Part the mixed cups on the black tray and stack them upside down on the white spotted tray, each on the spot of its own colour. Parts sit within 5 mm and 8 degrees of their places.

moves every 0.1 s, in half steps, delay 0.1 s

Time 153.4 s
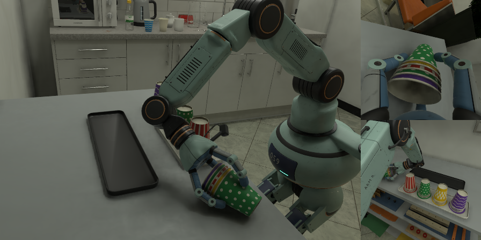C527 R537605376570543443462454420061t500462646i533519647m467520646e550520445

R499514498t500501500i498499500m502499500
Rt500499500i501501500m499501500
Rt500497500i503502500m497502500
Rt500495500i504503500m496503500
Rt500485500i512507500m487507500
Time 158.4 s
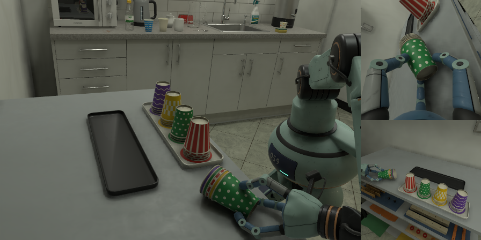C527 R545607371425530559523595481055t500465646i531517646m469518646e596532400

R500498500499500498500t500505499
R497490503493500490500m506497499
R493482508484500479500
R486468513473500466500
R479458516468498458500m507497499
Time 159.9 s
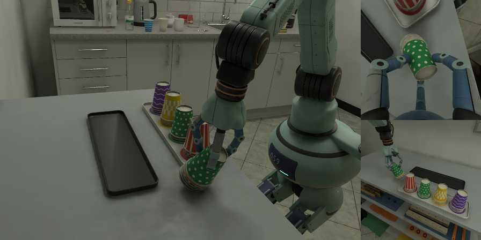C527 R525590387490599507578512438053t500467646i530517646m469517646e580494446

R466514527481500473500t500502500
R477512517488500483500i496499500m505499499
R491510509494500492500t500501500i498500500m502499500
R499508503t500499500i501501500m499500500
Rt500497500i502502500m497501500
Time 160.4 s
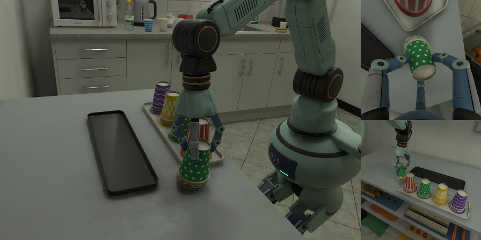C527 R516591393511599490578486438053t500467646i531517646m469517647e573496451

hold
hold
R500498500t500494500i504503500m496503500
R500482500t500492500i505503500m495504500
R503466501501506502500i505503500
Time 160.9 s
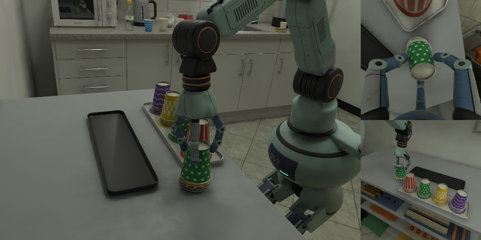C527 R517591393511599491577486438059t500463646i533519646m466519647e573496450

R505470502500528504500
R503482503498552505500
R503490503496562506500
R505492502494562507500
R506492504493562508500
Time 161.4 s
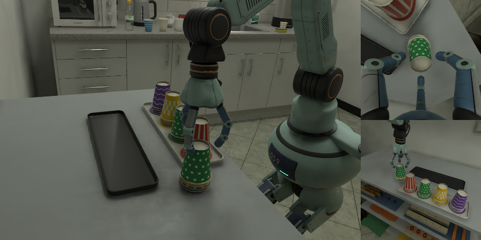C527 R517585393502599487549488414071t500456646i538522646m462522646e578492454

R507492506492564506500
R507492506489564505500
R507494506488562503500
R510494507486562502500
R510496507484562503500
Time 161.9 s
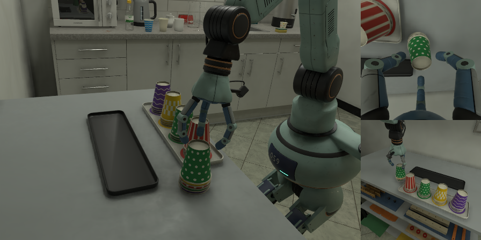C527 R519583395488597481494480402071t500456646i538522646m462522646e585486460

R510496507483560501500
R510496507480560500500
R508498507479558498500
R507498506479554498500
R506498504482542499500
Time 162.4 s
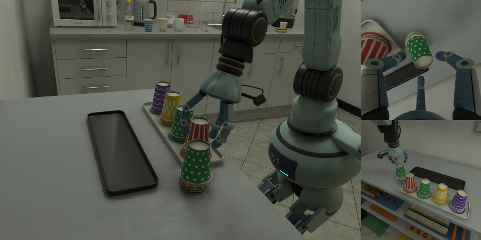C527 R521582396475594475448466422071t500456646i538522646m462522646e592483465

R505498502487530501500
R503500501494516501500
hold
hold
hold
R500522500
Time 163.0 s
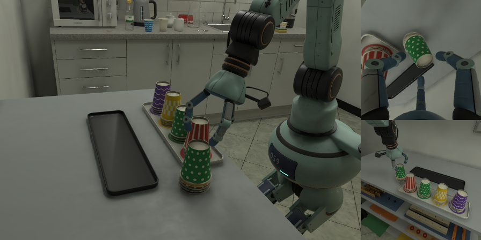C527 R521582396469591473431459440071t500456646i538522646m462522646e595481468

R497542499t500505500i496498500m504497500
R497542497
R499532498i496498500
R500518500t500504500i496498500m504498500
R500506500t500504500i496498500m504498500
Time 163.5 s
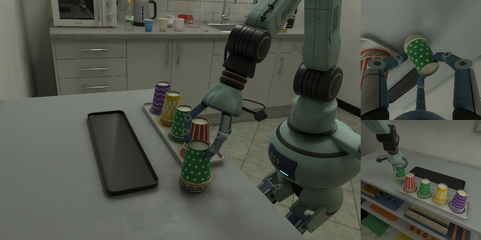C527 R521590396469591473431459440063t500461646i535520646m466520647e592483465

Ri496498499m504498499
Rm504498499
R500496500
R500478500
R500452500
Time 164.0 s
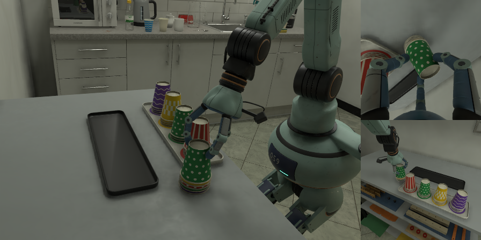C527 R521590396469591473431459440057t500465646i533518646m467518646e591483464

R502424499502506499500
R501404502502512499500i497499500
R499402522500516500500
R496416548499518498500
R489450577501520497500
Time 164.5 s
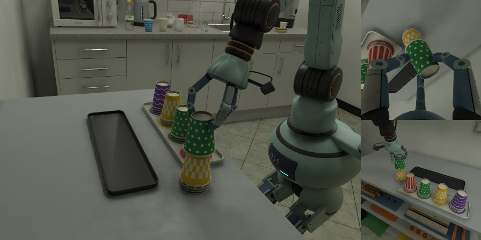C527 R521572397468591475428459444056t500465646i533518646m468517646e599480471

R485482597502520499500
R486500603501520502500
R485506608501520502500
R485508608502520499500
R485510608502518499500
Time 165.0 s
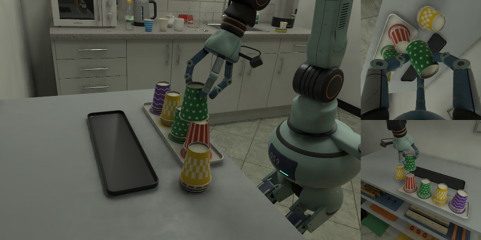C527 R518563420464591481419459458056t500465646i532518646m468517646e610478480

R486512603501518502500
R488514594501518502500
R490518570503514501500
R492520545503510501500
R495514522
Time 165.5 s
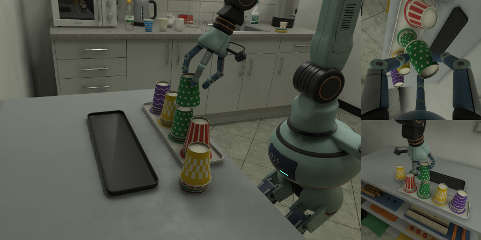C527 R515566448461591487413459472056t500465646i532517646m468517646e617477480

hold
hold
hold
R499522498
R501546497499500503500
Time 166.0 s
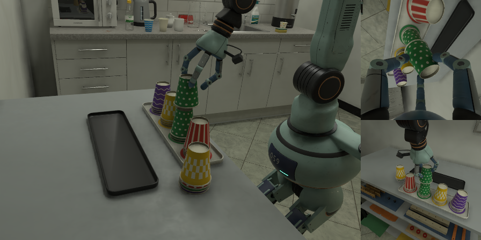C527 R514568452461591489412459474056t500465646i532517646m468517646e617477479

R501564497497500503500
R502572499497500503500
R502566499
R502554499
R502540499
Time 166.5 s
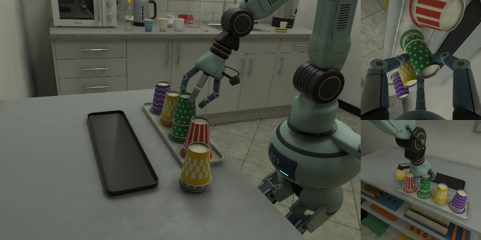C527 R514584451459590488413457475055t500465646i532517646m468517646e610478477

R500524500
R500512500t500498500i499501500m501501500
Rt500495500i502502500m498502500
Rt500494500i504503500m496503500
R500500500t500495500i504503500m496503500
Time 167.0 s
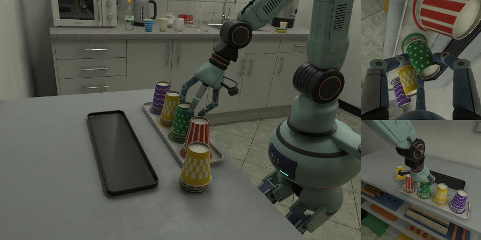C527 R514591451459590488413457475057t500464646i532518646m468518646e606478476

hold
Ri501501500
hold
hold
R500476500500496500500
R502452495500490500500
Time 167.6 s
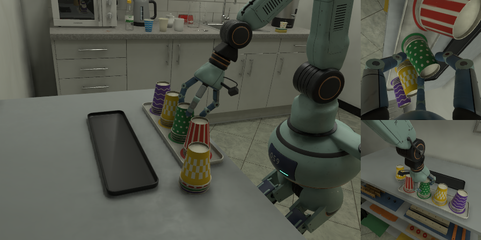C527 R514591451459590488413457475067t500458646i536521646m464521646e606478476

R504432476502486499500
R506426451501482497500t500498500i501501500m499501500
R509452423501480497500
R512482402501480497500
R512500391501480497500
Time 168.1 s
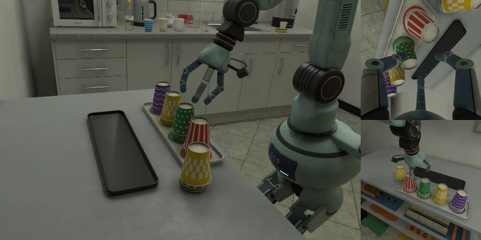C527 R516575438462591482418458461069t500457646i537521646m463521646e612477479

R514508390499480498500i501500500
R516512390499480498500
R515514392500478500500
R513518398498480501500
R512524406497482499500
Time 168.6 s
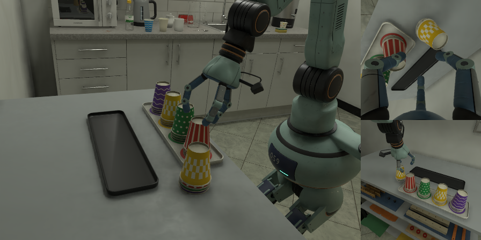C527 R520578409466591477426459446070t500456646i537521646m463521646e601479474

R509530432497484499500
R503530463497490499500
R502520486
hold
hold
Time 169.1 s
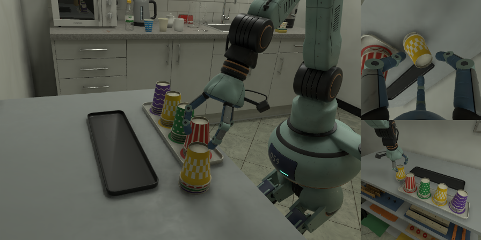C527 R521584396469591473431459440070t500456646i537521646m463521646e594482467

hold
R498520501
R499540503t500505500i496498500m504498500
R501544502
R501532502i496498500
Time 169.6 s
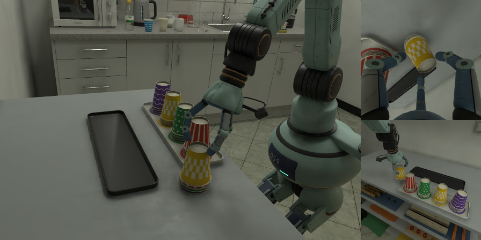C527 R521589397469591473431459440067t500458646i536521646m464521646e592483465

R500516500500498500500t500504500i496498500m504498500
R500506500t500501500i499499500m501499500
Rt500503499i496498499m504498499
hold
Rt500503500i495498500m504497500
Ri496498500m504498500
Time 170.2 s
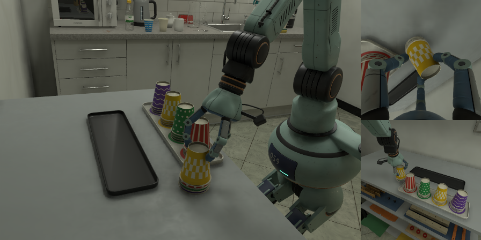C527 R521592397470591473432459440058t500464645i533518646m468518646e591483464

hold
R500484500
R500462500
R502432499500506500500
R502408499502512499500t500499500i498500500m502500500
R500404513502518499500
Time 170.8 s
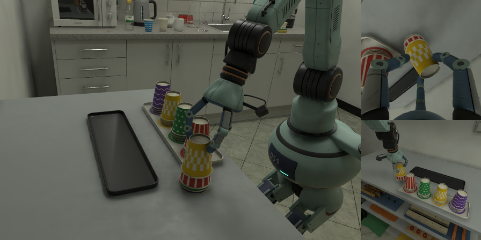C527 R521584397469591473431459441055t500466646i532517647m468517646e594482467

R492410536502520499500i497500500
R485434564501522497500
R479468589501522497500m503500500
R478492600502522499500
R477500605502522499500i496500500
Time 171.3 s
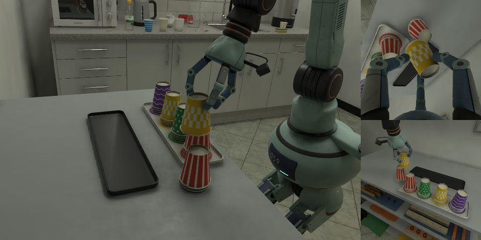C527 R519565409466592480420461454056t500465646i532518647m468518647e603479476

R477504605502522499500m504500500
R476506606501522502500i496500499
R476506606501522502500
R477506605503522501500
R476506606503522501500i496500499m504499499
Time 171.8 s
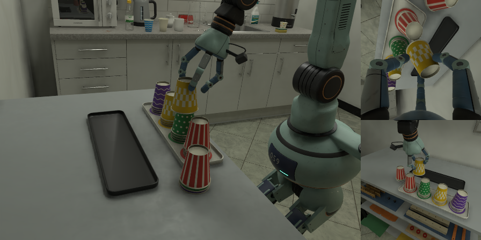C527 R513565438463592487413461471056t500465646i531518647m468518647e612477479

R476506606503520501500m505499499
R477506603501520502500
R477506599501520502500i496499499
R483506578503518501500m505499498
R486504557503514501500
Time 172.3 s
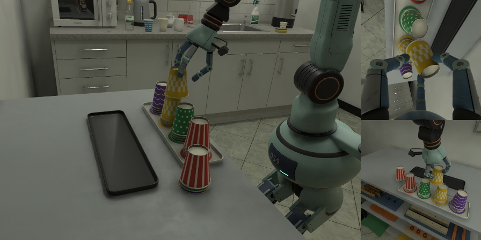C527 R507566466460592494409460488055t500465646i531518647m469518647e613477476

R493502532
R497502512501502502500
Ri495499499
hold
hold
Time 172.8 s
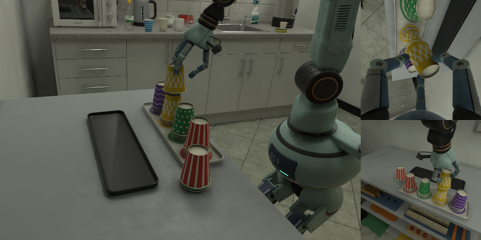C527 R505567474459591497409459494054t500465646i531518647m470517646e612478476

R500516500
R501538497501500502500m504500500
R500558496499500503500
R501570497
R499568498499500503500
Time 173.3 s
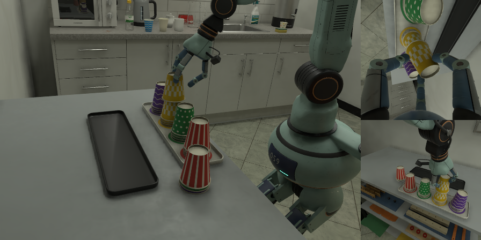C527 R505574474458591497409458494054t500465646i531518647m469518647e609478476

R499558498
R500542500
R501528502t500497500i498501499m502501499
R500516500t500493501i502503500m497503500
R500508500i503503499m497503499
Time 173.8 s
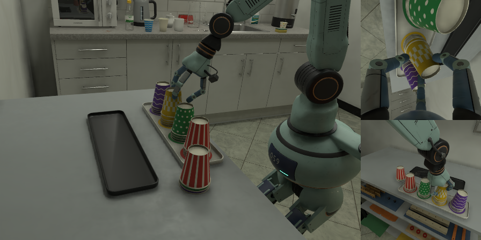C527 R505588474457590496410457494057t500463646i531518646m469519647e602479475

Ri503503500m497503500
Rt500499500i503502500m497502500
Rm497500500
Ri502500500
Rm499499500
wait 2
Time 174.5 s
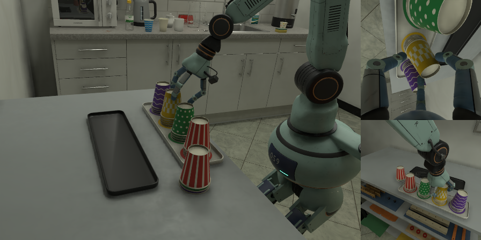C527 R505589474457590496410457494067t500458647i536521646m464521646e601479475

R499476498500494500500
R502450495501490497500
R506430475501486497500
R510428449501480497500t500498499i501501500m499501500
R517450422501478497500
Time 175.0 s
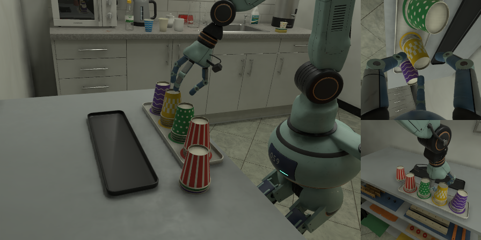C527 R506578470459591493410458486068t500458647i536521646m464521646e607478476

R521480402501478497500t500499500
R523500395499478498500
R522506393499478498500
R524510393499478498500
R524512393499478498500
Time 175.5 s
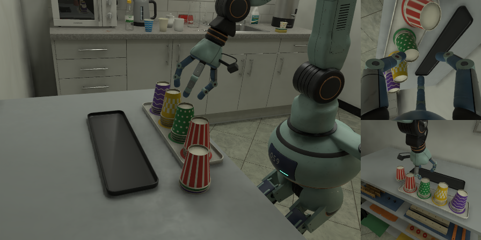C527 R511574446462592487414460469070t500457647i537522646m463522646e610478478

R524510393497476499500
R525510390497476499500
R525512392498478501500
R524514393498478501500
R522522400497478499500
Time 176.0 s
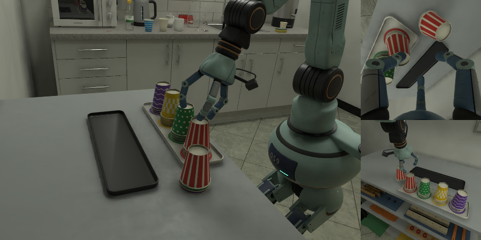C527 R517576416466592480422460452070t500457647i537522646m463522646e602479475

R519532412497480499500
R512540440498484501500
R506538469498488501500
R502524490
hold
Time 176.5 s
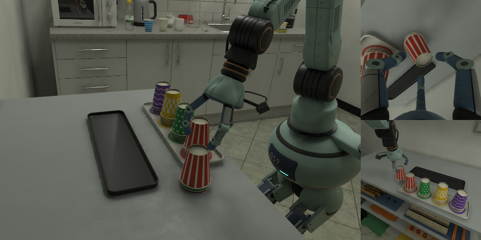C527 R521585397469592474431460440070t500457647i537522646m463522646e594482466

R500502500
hold
R500504500
R500522500
R501540502t500505500i496497500m504497500
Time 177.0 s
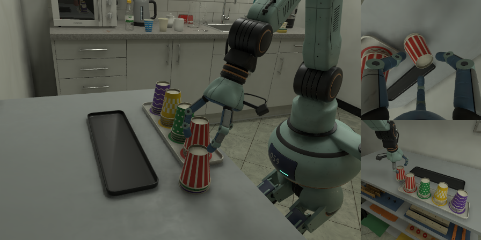C527 R521586397469591474431460440070t500457647i537522646m463522646e593482466

R498542501
R498532501498500501500t500505500
R500518500t500505500i496498500m504498500
Rt500503500
Rt500503499i496498499m504498499
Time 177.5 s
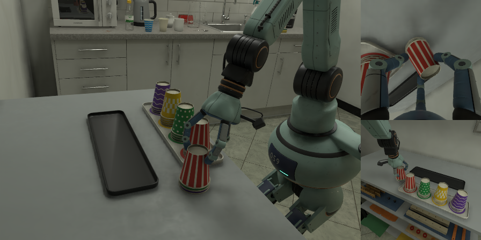C527 R521594397469591473431459440060t500463647i533519646m466519646e590484463

Rt500503499i495497499m505497499
R500496500m505497499
R500478500
R500454500
R503426501500504500500t500498501i498500501m502501501
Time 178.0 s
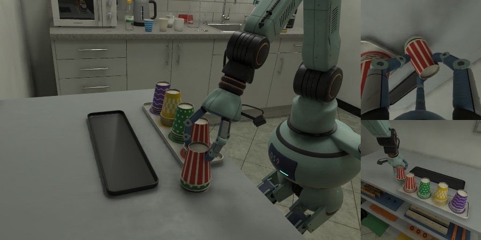C527 R521591397469591473431459440054t500467646i532517646m468517646e591483464

R502406504500508500500i498501501
R503406525502512499500
R504420553502514499500m503501500
R508444580500514500500i497500499
R509468597500514500500m504500499
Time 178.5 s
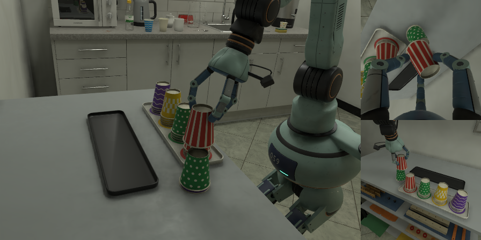C527 R522569405467591476426459447056t500465647i532518647m468518647e601479474

R508484600500514500500i496499499
R507494593502512499500m504499499
R506504570502510499500m504499499
R503510545i496499499
R501508522
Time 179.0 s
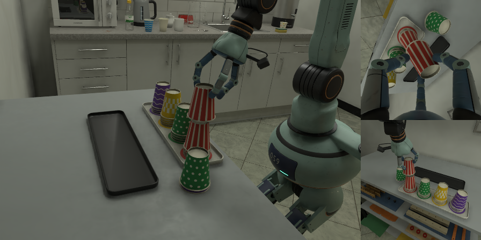C527 R524566428464591479421459455056t500465647i532518647m469518647e616477483

Ri495499499m504499499
R500502500500502500500
hold
Rm504499499
R500504500
